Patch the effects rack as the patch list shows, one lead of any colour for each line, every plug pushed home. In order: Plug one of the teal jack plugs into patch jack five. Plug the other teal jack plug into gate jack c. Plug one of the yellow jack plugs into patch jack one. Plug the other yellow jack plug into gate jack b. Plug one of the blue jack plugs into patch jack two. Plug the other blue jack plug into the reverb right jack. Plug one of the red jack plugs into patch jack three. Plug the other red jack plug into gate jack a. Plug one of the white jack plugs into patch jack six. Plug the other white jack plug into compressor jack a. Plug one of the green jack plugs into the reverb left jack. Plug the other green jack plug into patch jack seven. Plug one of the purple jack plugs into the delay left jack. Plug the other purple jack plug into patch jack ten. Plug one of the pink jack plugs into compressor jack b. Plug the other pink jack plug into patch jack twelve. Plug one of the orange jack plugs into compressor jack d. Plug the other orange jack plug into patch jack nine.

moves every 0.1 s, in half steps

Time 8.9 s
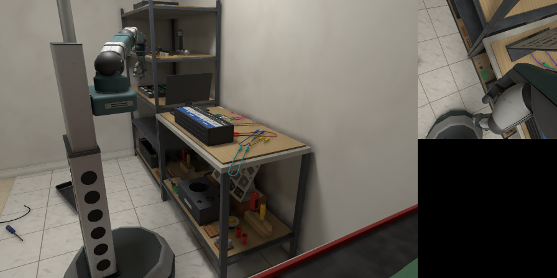C521 R385561702463576446549565558012t515528624i515566625m506543574e397501622

Re500514500
hold
hold
hold
hold
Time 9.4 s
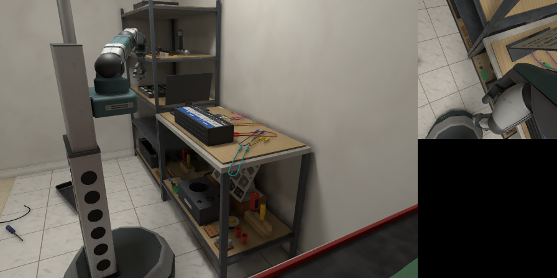C521 R385561702463576446549565558012t515528624i515566625m506543574e397503622

R514504490502502501500t500497500i500503500
R526508477506504500500t500495500i500505500
R539508464508506501500i500505500
R545510458508508501500
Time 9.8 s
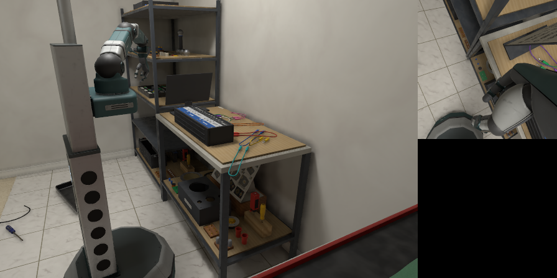C521 R390563699462577449550563559018t515524624i515570625m506543574e399491618

R555514453511510499500
R563518447513510500500
R573518435515512499500
R580522427515516499500
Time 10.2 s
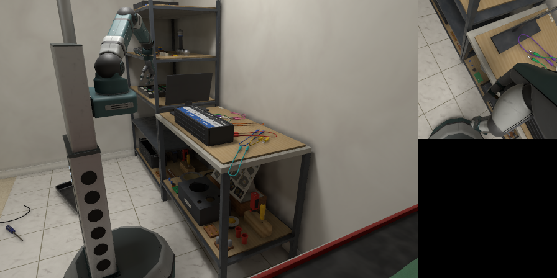C521 R400565690459581457554559560019t515523624i515571625m506543574e405475607

R586524421518518497500
R592526416518520497500
R597526414516522497500
R600528412516522497500
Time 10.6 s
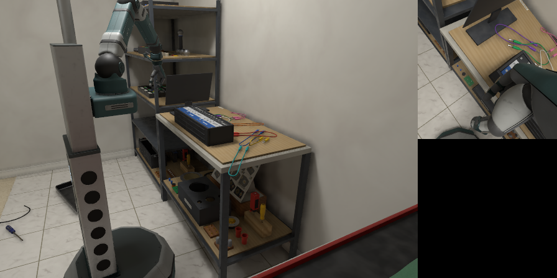C521 R421571673456586476565549558019t515523624i515571626m506543574e412462594

R600530410514524496500
R603530409512526495500
R605530410510528495500
R605528410510528495500
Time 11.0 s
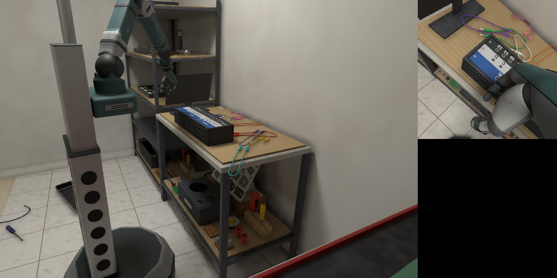C521 R441577655456589492576542550019t515523624i515571626m506543574e419457584

R603528409508530494500
R603530409508530494500
R605530410508532494500
R605530408506532494500
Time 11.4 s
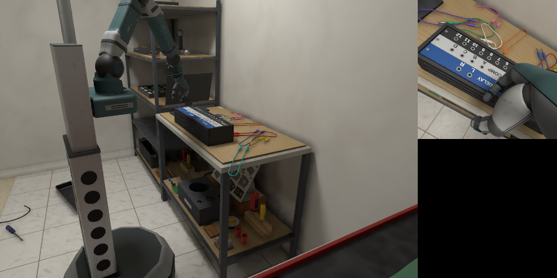C521 R461583638459591508587536534019t515523624i515571626m506543574e427456577

R606530406506532494500
R605530408507532492500
R605530408507532492500
R606530406505532491500
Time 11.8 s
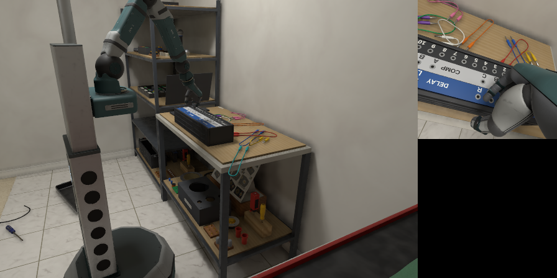C521 R479588623466592520593531517019t515523624i515571626m506543574e437458572

R606530406505532491500
R603530407506530489500
R601530407506528489500
R601530407504528487500
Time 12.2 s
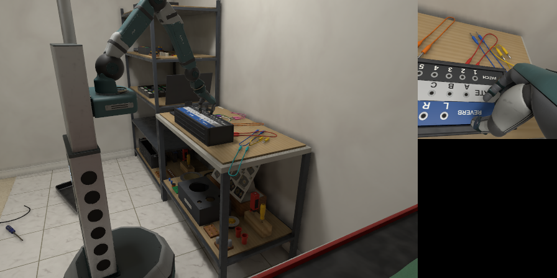C521 R502595604479593531597524495019t515523624i515571626m506543574e448462566

R603530409505526485500
R598530410506524483500
R596530411504522480500
R595530415504522480500
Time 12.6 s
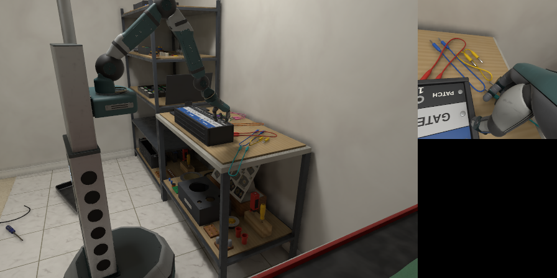C521 R522601587495593537597513479019t515523624i515571626m506543574e459470559

R592530416504520480500
R589528419502518482500
R586528421502516482500
R582532428502514482500
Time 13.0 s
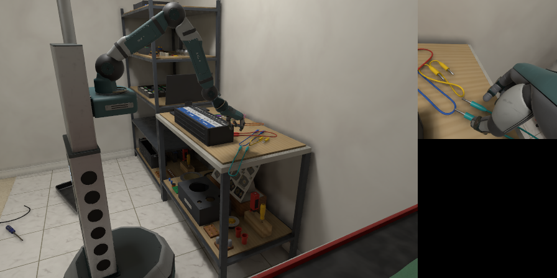C521 R541606571512592538594502466019t515523624i515571626m506543574e469479552

R561552453500510487500
R538568479501504492500
R519552493
hold
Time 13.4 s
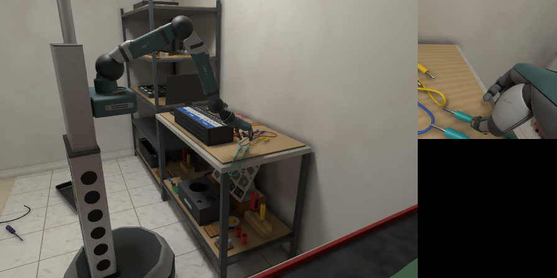C521 R550617565519591538593496462019t515523624i515571626m506543574e477491549

R501502498
hold
R501504503
R508518509500498500500
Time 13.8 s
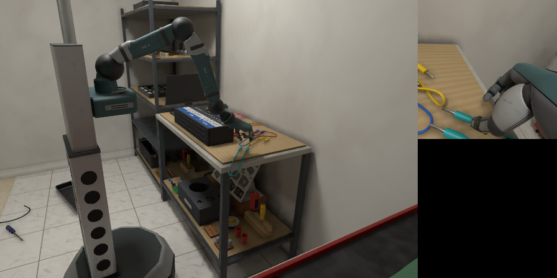C521 R550617565519590538593496462019t515523624i515571626m506543574e477492549

R512534516500496500500
R512544521
R511544518500498500500
R507540511500498500500
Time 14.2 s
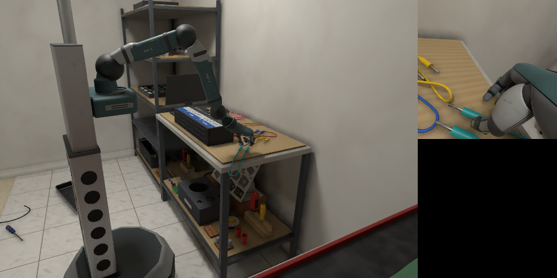C521 R552625569518591538593496464019t515523624i515571626m506543574e480499551

R504534506
R501518503
R499504502
R497502501
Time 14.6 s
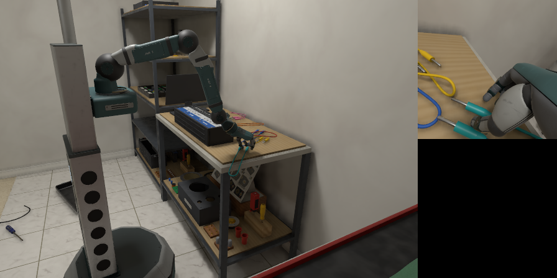C521 R553629569518591538594496465019t515523624i515571626m506543574e481503552

R498508499
R500510500t500499500
R500506500
Rt500498500
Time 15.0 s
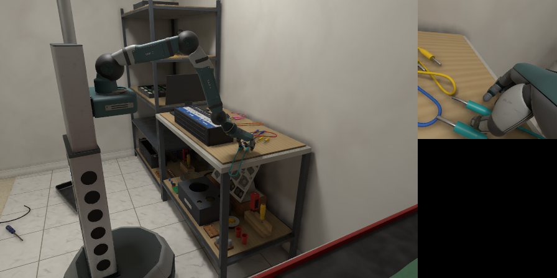C521 R553631569518591538594496465019t515524624i515571626m506543574e482504552

hold
hold
R500506500
R500512500t500499500
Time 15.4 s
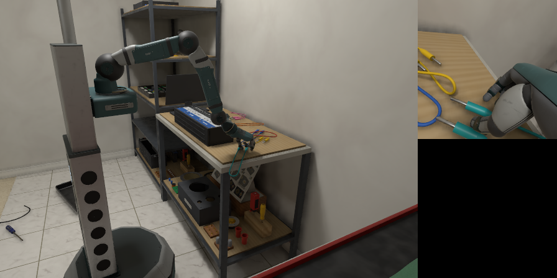C521 R553631569518591538594496465020t515522624i515571626m506543574e482505552

hold
hold
hold
Rt499498501
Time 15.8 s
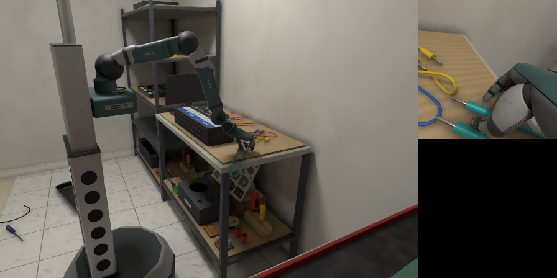C521 R553631570518591538594496465019t516523624i515571626m506543574e482505552

hold
Rt498497501
hold
hold
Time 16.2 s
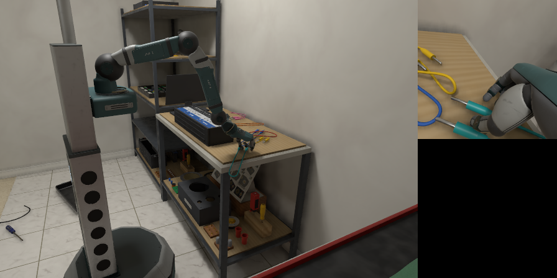C521 R553631570518591539594496465019t516524624i515571626m506543574e482505552

hold
hold
Rt497496501
R499508497
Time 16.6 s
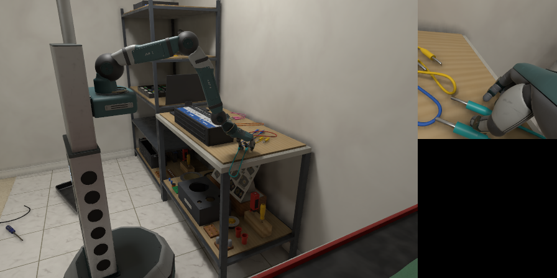C521 R553631570518590539594496465019t516523624i515571626m506543574e482505552

R500502500
R500500500
Rt497496500
R498502499
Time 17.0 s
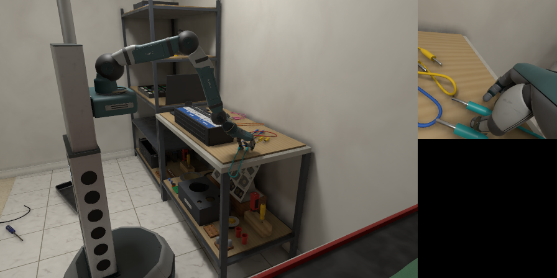C521 R553631570518591539594496465020t515522625i515571626m506543574e482504552

hold
hold
R498504499t499501500i500497500
Rt500505499i500496499
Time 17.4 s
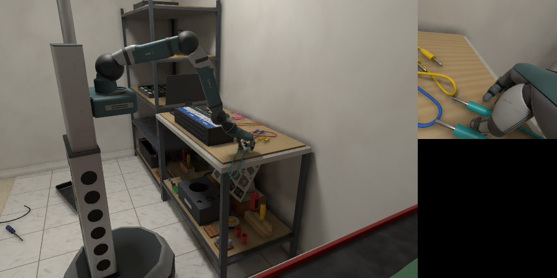C521 R553631570518590539594496465020t515522625i515571626m506543574e482504552

Rt501510498i501491498m500500497
Rt501515497i501487497
R503504499t501515497i501489497m500500497
Rt501510498i501492498m500500497
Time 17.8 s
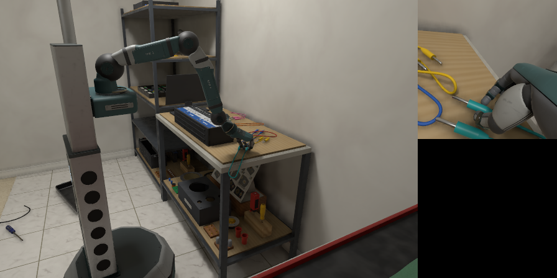C521 R553631570518591538594496465002t516534622i516559623m506543571e482505552

Rt500505499m500500497
Rt500505499m500500497
Rt500506498i500495499m500500497
R500500500t500507498i500494499m500500497
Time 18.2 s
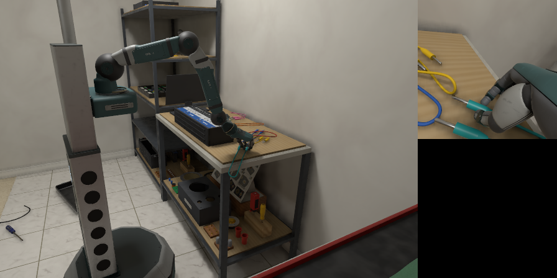C521 R553631570518591538594496465002t516534623i517558623m506543568e482505552

Rt500508498m500500497
Ri501493498m500500497
Rt500509498i501492498
R502502494509510497500t501510497i502491497m500501498
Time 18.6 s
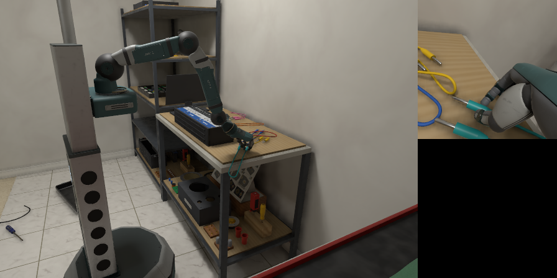C521 R553631570518590538594496465001t516535623i516558624m507544564e482505552

R504504487520520492500
R506506481525524489500t501511497
R508506482525524487500i501491497m500501499
R508506482526524485500
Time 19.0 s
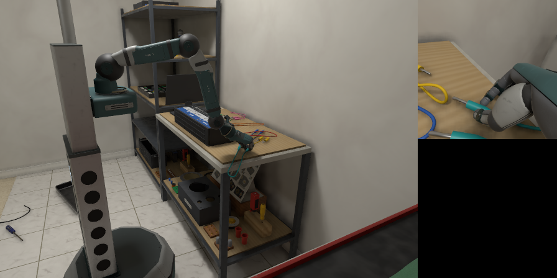C521 R554631568530582548587497451001t517535623i517557624m507545563e483508550

R506506481526522483500
R506508483526520483500
R502508486527518481500t498512496
R501508490528516479500
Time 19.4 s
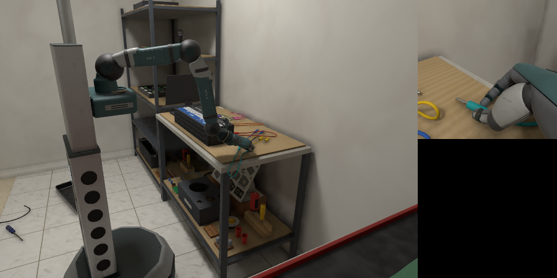C521 R555631565546568556579497439002t519534624i517556624m507545562e484514549

R501510492528516479500
R500510494526514477500t496512496
R500510494524512476500
R502508494516506484500
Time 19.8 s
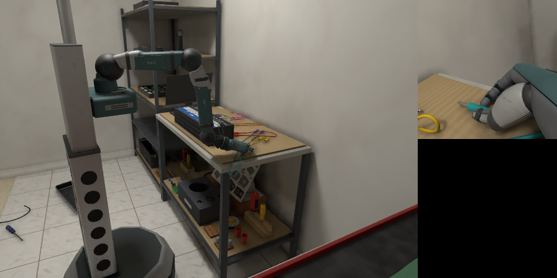C521 R556632564561549562572498431002t519534624i516556624m507545562e485523549

hold
Rt494512496
hold
Rt494511496i501494498
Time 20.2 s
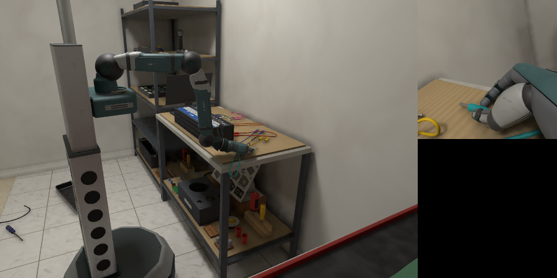C521 R556632564563546563572498430002t519534624i517556624m507545562e485525549

Rt493508497i501497499
R501506498t493506498i500499500
R501508498t494505498i500500501m500500501
Rt494504499i499501500
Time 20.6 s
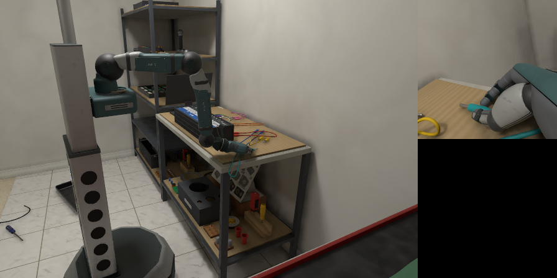C521 R556632564563546563572498430004t518533624i516558625m507545563e485525549

Rm500499502
Rt496503499m500499503
Ri500499500m500499503
Ri500499500m500500503
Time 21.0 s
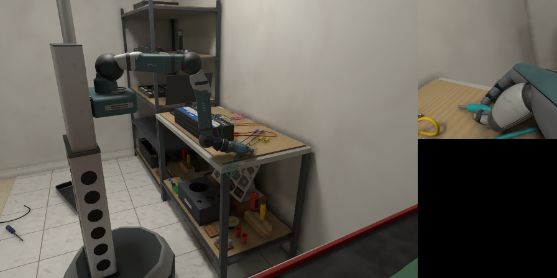C521 R556632564563545563572498430004t517533624i516559625m507544566e485525549

Rt496502500m500500502
Rt497502500m500500502
Rt496504499i500498499
Rt497508497i501494498
Rt497513495i502489496m500500498
Rt497513496m500500497
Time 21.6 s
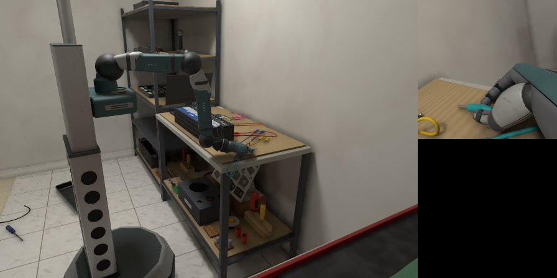C521 R556632564563545563572498430002t517534624i516558624m507544567e485525549

Rt499512496
Rm500500497
Rm500501498
R503500499t500515495i502487495
R501482498t500520493i503482493
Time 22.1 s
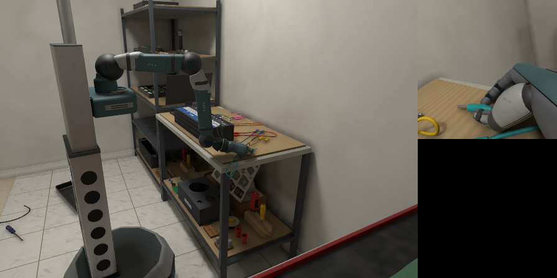C521 R556632564563545563572498430002t517534624i516558624m507545563e485525549

R499458496497500501500t500520492
R490430493489496503500t501517494i503484494m500500499
R478412489478494503500t501509497i502490496
R469402486470490503500t501507498i501491497
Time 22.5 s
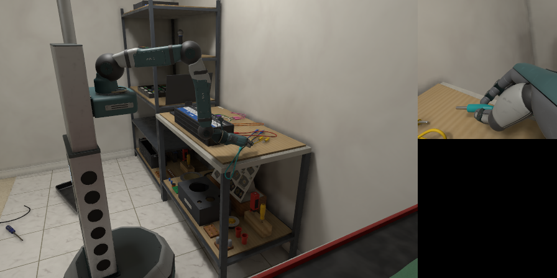C521 R554620563561551561573494432001t516536623i517559625m507545563e484511548

R465404485469490505500t501510497i501488496
R476436490t501513496i501486495
R490474499493498502500t502515495i503484494
Rt502518494i503482493
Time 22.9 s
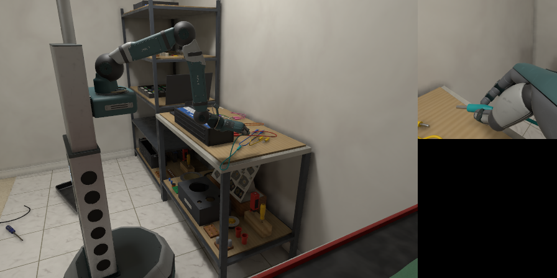C521 R548607560557561555576486437002t516535624i516558625m507545562e479496546

Rt502511497i502489496
Rt501507498i500492497
hold
R500500500
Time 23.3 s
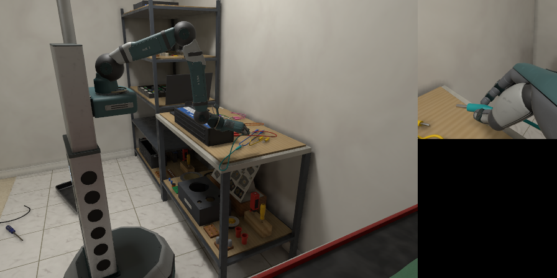C521 R549608560557561555576486437002t517535624i516559625m507545562e479496546

R500498500
R487468494494498500500
R473428487485496501500
R462400481480494504500
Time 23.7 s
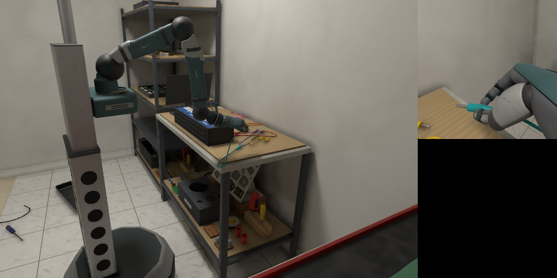C521 R546601559556564553577483439002t517535624i516559625m507545562e476488545

R458394480477494505500t501510497i501491497
R460396481475492505500t501512496i502488496
R459398483471488505500t502514495i503486495
R459402485467486510500t502517494i503484494
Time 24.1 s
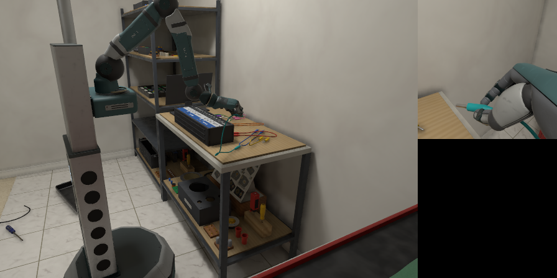C521 R538580554551574544581476447002t517535624i516558625m507545562e459467543

R457408484468486515500i503483493
R456420482470486520500i502484493
R452430478471486524500t502518493i503482492
R449436477474486527500t502520492i503481492
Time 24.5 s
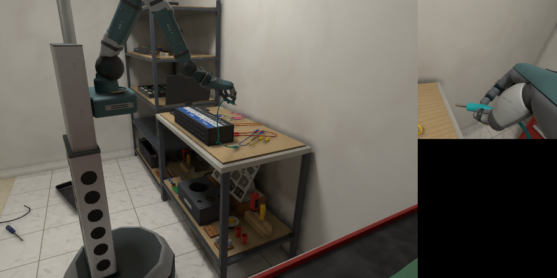C521 R528564550537588531589476461001t517535624i517558624m507545562e436451541

R448438479476486528500
R448438479478486529500
R449440477480486529500
R450440478480484529500
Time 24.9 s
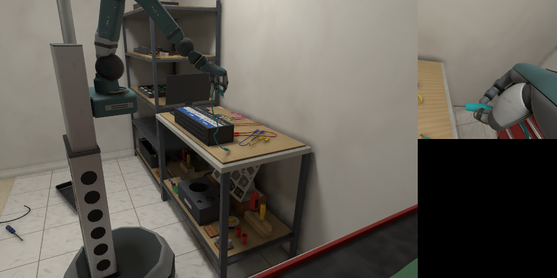C521 R516552545516597519596489473001t517536624i518558625m507545562e415444541

R449440477482482530500
R448440479482482530500
R448442479484480531500
R449450488486478529500
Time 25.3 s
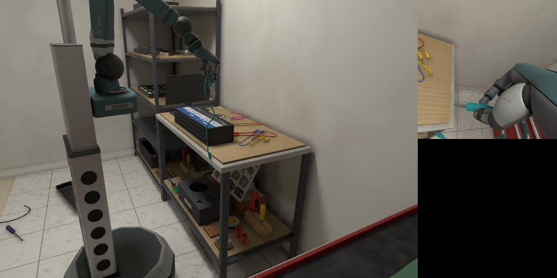C521 R504540540495600507599506486001t517536624i518558625m507545562e401443541

R453462497487474527500t503519492
R456474511488470525500
R460486521489468522500
R461496530491468520500
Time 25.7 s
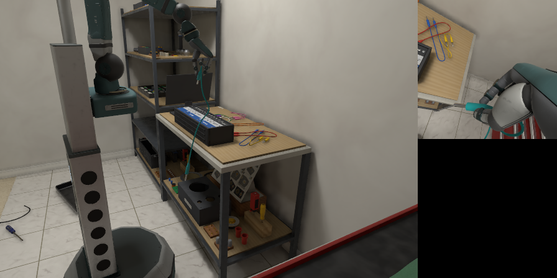C521 R494534541478597495597523505001t517536623i518558625m507545562e395443541

R463504536492466518500t503515495i501484494
R466508541493466517500t503514495i501485494
R468512547494464513500t503516494i501482493
R468514548494464513500t503519493i502480491
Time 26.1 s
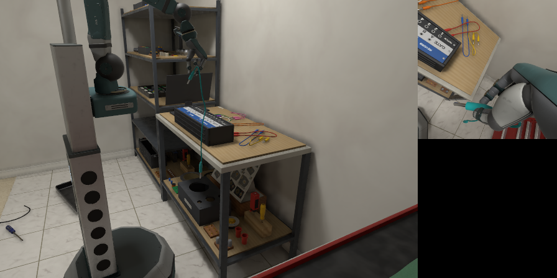C521 R486535548470594483590534526001t518536623i517558625m507545562e395443541

R468516548494464513500
R468516548494464511500t502519493
R470516549494462511500
R469516551495462509500
